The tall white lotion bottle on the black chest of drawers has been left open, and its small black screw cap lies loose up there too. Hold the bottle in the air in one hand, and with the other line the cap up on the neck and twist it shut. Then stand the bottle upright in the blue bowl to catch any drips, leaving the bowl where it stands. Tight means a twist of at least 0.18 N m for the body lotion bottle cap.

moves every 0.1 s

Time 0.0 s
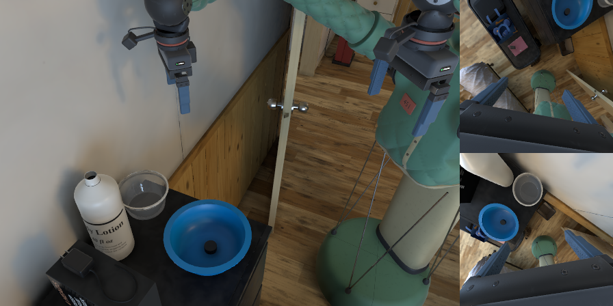C544 R473627430500600500466500594110e531591543 L572600381500600500466500594110e682579328

R501499502500500500460 L501499502
R502502498500500500460
R505507492500500500460
R508514483500500500465
R510522474
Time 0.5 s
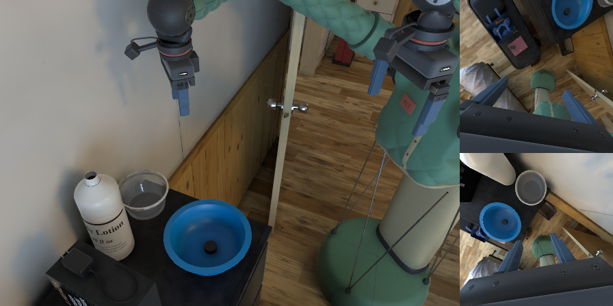C544 R475632425500600500466500594056e531592540 L572600382500600500466500594110e682579328

R513528467e495515467
R515532463e496515463
R515533461e496518461 L501498502
R515534462e496521460
R515536463e497522460
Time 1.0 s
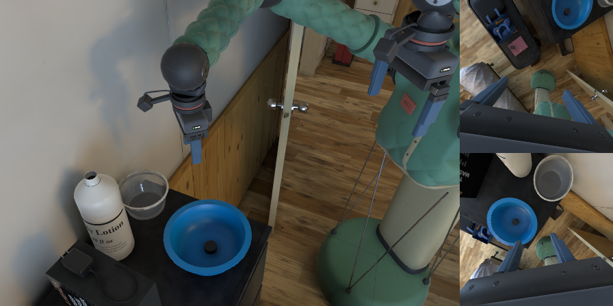C544 R482650405500600501466499594056e529598525 L572600381500600500466500594110e681579328

R514537465e497524461
R514539465e497526460
R513540467e498527462
R512543470e498529464
R510546475e497532468
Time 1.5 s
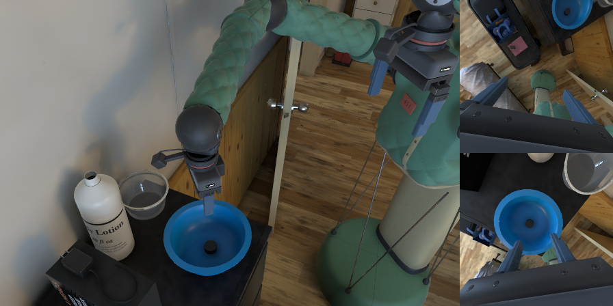C544 R488672387500600501466499594056e529607509 L572600381500600500466500594110e681579328

R507546482e497531474
R505545489e496530480
R503536496e496525486
R502525500
R501513501
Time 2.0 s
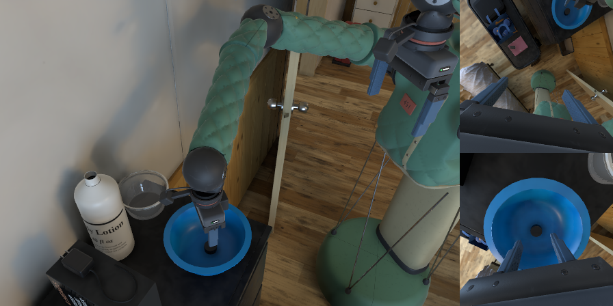C544 R490692382500600500466500594056e526617503 L572600382500600500466500594110e681579328

R501504501
hold
hold
hold
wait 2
R501498503
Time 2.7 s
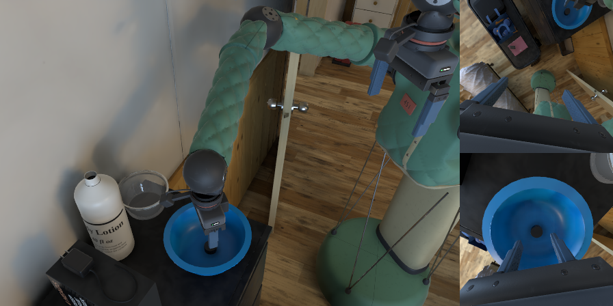C544 R490692382500600500466500594056e526618503 L572600381500600500466500594110e681579328

R502497504
hold
R501497503
hold
hold
R501499501
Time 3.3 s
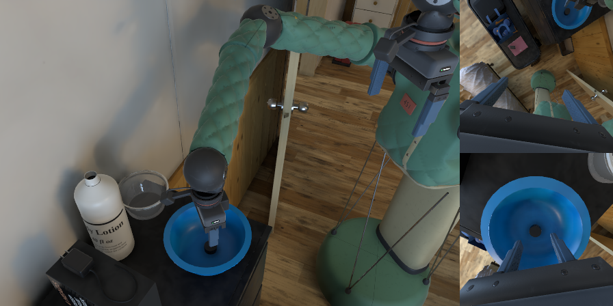C544 R490692383500600500466500594056e526618504 L572600381500600500466500594110e681579328

R501504501
R501509501
R501517501
R501522500499500501500e498517490
R501525500e498518489
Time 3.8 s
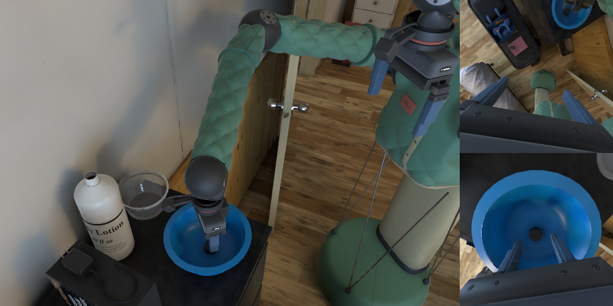C544 R490699382500600500466500594056e525621504 L572600381500600500466500594110e681579328

R501522501e498519489
R501518501e498519489
R501512501e499516490
R501506501e500512490
R501502502
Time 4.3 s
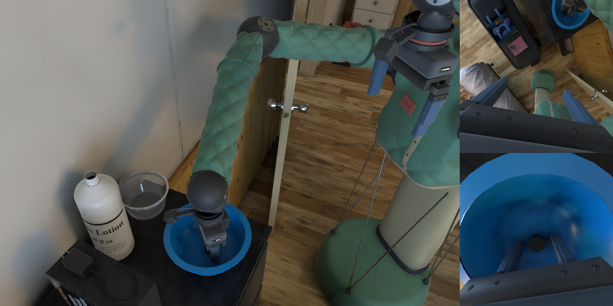C544 R490708382499600500466500594056e524625503 L572600381500600500466500594110e681579328

hold
hold
R501498502500500500460
R500498501500500500460
R500498501500500500460
R501498501500500500460
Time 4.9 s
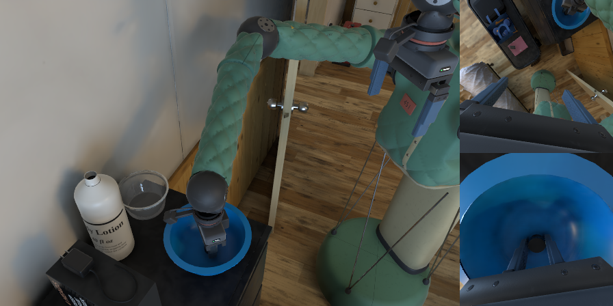C544 R490708382499600500466500594033e524625502 L572600381500600500466500594110e681579328

R501498502500500500467
hold
R501497502
R501491502
R501483501 L500499502
R501471501 L494502501499501503500
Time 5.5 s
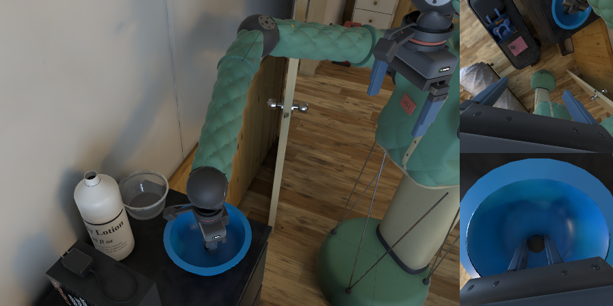C544 R490704382499600500466500594031e524624503 L572600381500600500466500594110e681579328

R501461502e506490493 L485507501498502506500
R501453502500499500500e507487493 L472515500497504509500
R501447502500497500500e508485492 L461521499496506513500
R500446502500494500500e508487491 L453525498495507516500
R500445501500491500500e509488490 L449526498495508518500
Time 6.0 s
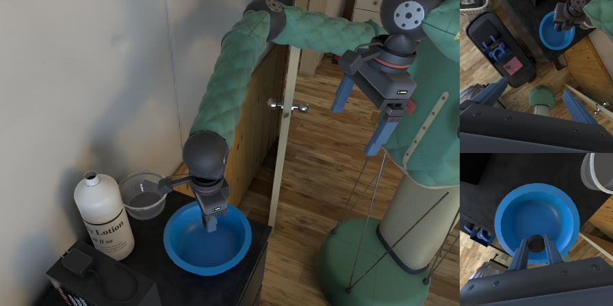C544 R490679382499600500460500592031e528613504 L553610380479598494475500597110e676581327

R500447502500487500500e508491488 L448526499496508518500
R500446502500484500500e509491488 L447527499496508519500
R500448502500483500500e509493487 L448526499497508519500
R500447502500482500500e510493484 L448526499497508519500
R500447503500482500500e510493483 L448526499498508520500
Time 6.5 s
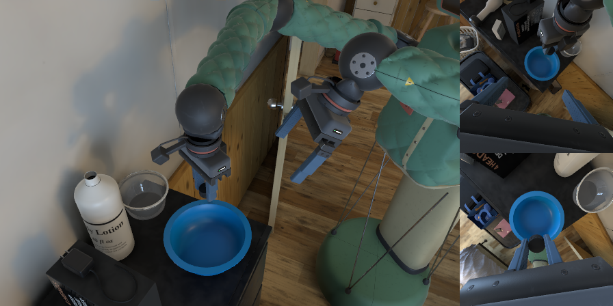C544 R489652382500600500435500576031e532604503 L525625378448585494489500599110e666588323

R500447502500482500500e511494480 L448526500498508520500
R500448502500482500500e512495478 L448526500499508519500
R501449502500482500500e514495475 L449525500500508519500
R500447503500481500500e516494473 L448526500500508520500
R500448502500482500500e518496469 L449525500500508520500
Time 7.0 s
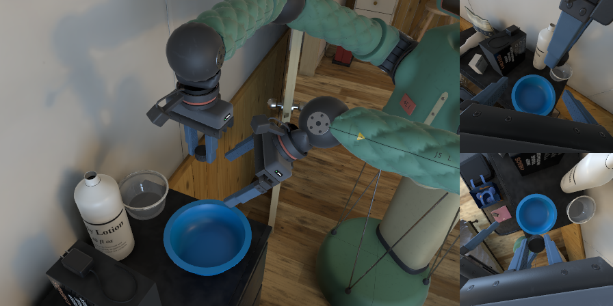C544 R489625382501600500414501551031e539597498 L498639377423564502503500600110e655599320

R501452502500484500500e518498468 L449524501501508520500
R501457503500485501500e518500467 L449525501502508520500
R501469503500489501500e515503470 L450524502502508519500
R500479503500493500500e513505472 L451523502502508518500
R501489503500496500500e508507476 L449521503503507518500e457553497
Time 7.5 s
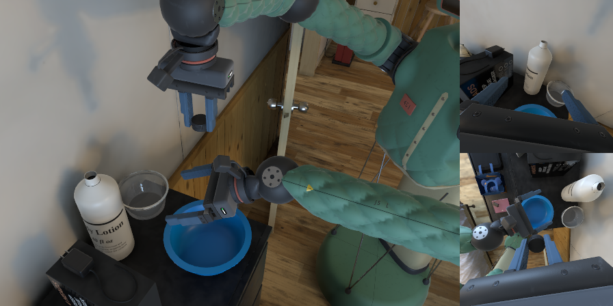C544 R489609383500600500406501533031e546592491 L474651377409539514515501599110e639615317

L449519505504507517500e455556501
L451516508503506515500e455558505
L456510510503505512500
L466506509502504509500
L479501506501502506500
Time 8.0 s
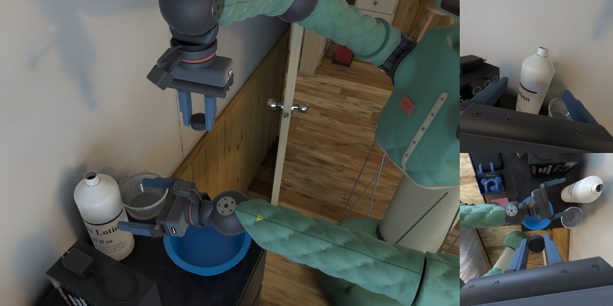C544 R488608383500600500405500531031e546592491 L449659379405516525526501597110e621639319

L489499505501501504500
hold
R501499502 L500497502
hold
hold
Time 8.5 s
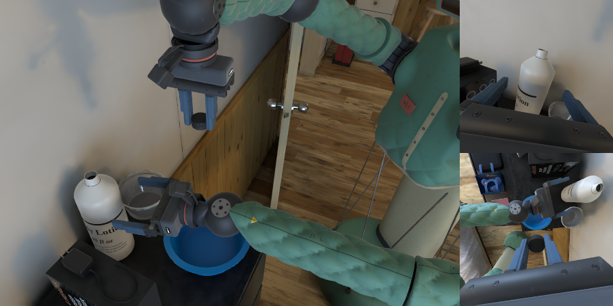C544 R489608383500600500405500531031e546592491 L447659380404514526526500597110e618644320

hold
hold
L501498502
hold
L502496503
hold
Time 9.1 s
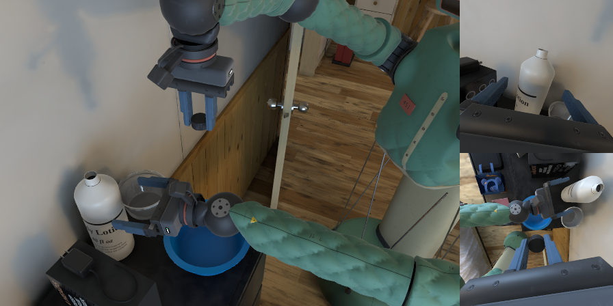C544 R488608382500600500405500531031e546592491 L447659381404514526526500597110e618644320

hold
hold
R501499503 L495500503
L489501505
L481503507
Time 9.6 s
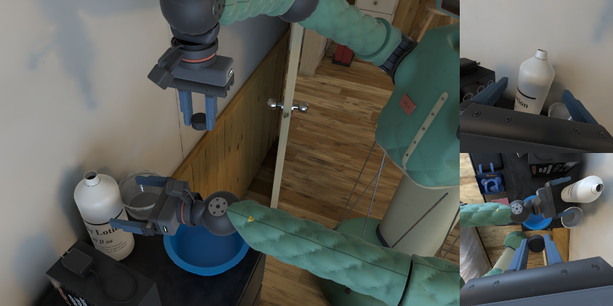C544 R488608383500600500405500531031e546592491 L445659381404514526526500597110e616644321

L475504508
L473504508
L475503508
L476502508
L477502508
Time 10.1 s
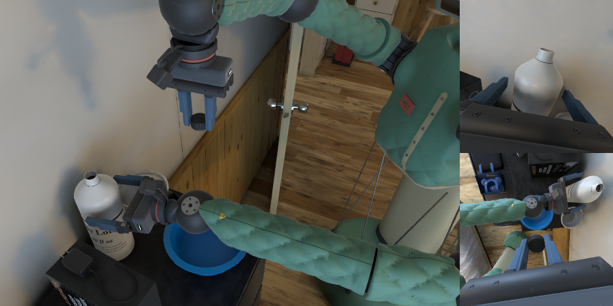C544 R488608383500600500405500531031e546592491 L431662384404514526526500596110e604645329

L482501507
L487501506
L494500504500499500500
R502499502 L498499502
hold
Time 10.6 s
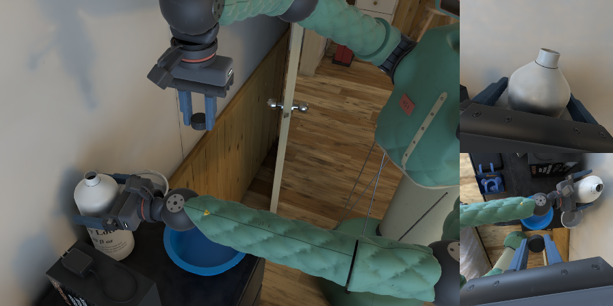C544 R488608383500600500405500531031e546592491 L425663386404514525526500597110e599645333

hold
L501499503
L501499503
R501499503 L501499502500500500460
L501499502500500500460
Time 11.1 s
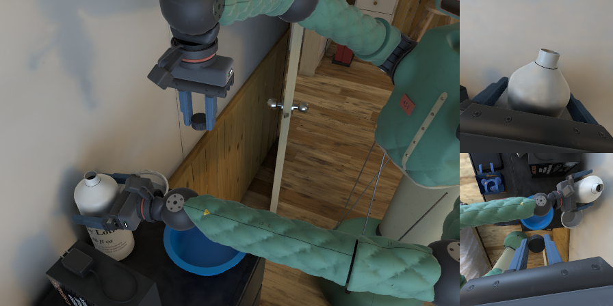C544 R488608383500600500405500531031e546592491 L425662386404514525526500597110e599645333

L501499502500500500460
hold
L501499501499500500460
L501499501499500500490
R501499502500495500500 L503495501500500500490
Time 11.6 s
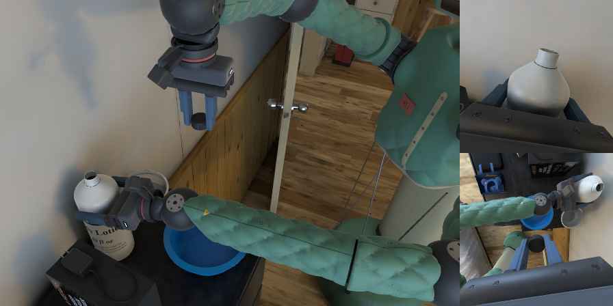C544 R488608383500600500405500531031e546592491 L425662386404514525526500597091e599645334

R501499502500485500500 L507489501500500500490
R502499502500472500500 L512478500
R503498503500460500500e502514482 L518465500
R504497504500453501500 L524459501
R503497504500450501500 L530458500
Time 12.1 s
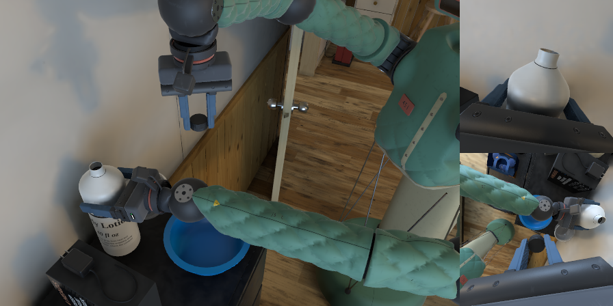C544 R488608382500600500403500477031e545593491 L432652385404514525526500597091e605635330

R502499503500450500500e502516479 L536463500e521471493
R501500502500451500500 L541473498e526480488
R500500502500450500500 L547482499e530494482
R501500502500450500500 L551491499e532507478
R501500502500449500500 L554495500
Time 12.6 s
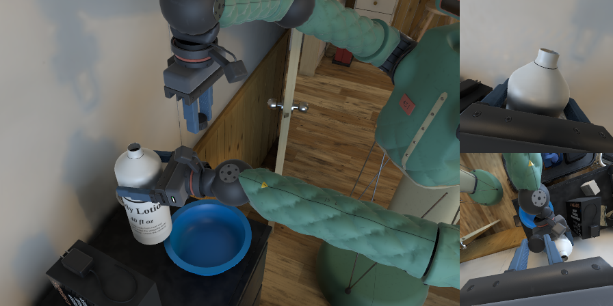C544 R488608383500600500458500409031e544595490 L454641384404514525525500597091e624626321

R502499503500450500500 L555497501
R501499503500451500500e504512482 L552497502
R501499503499450500500 L547497502
R501498503499455500500 L538497502
R501499503500464500500e506511479 L527497502
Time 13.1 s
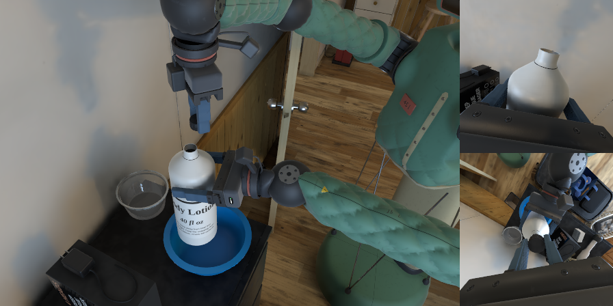C544 R489608383500600500543500410031e542598491 L479641384404514525525500597091e644630311

R501500502500477500500 L515497502
R501499502500490500500 L507497501
hold
R502499503
hold
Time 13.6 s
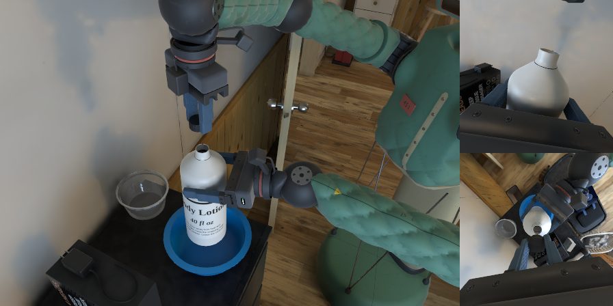C544 R488608382500600500561500421031e542598490 L483641384404514525526500597091e647632309

hold
hold
hold
hold
R502500503
hold
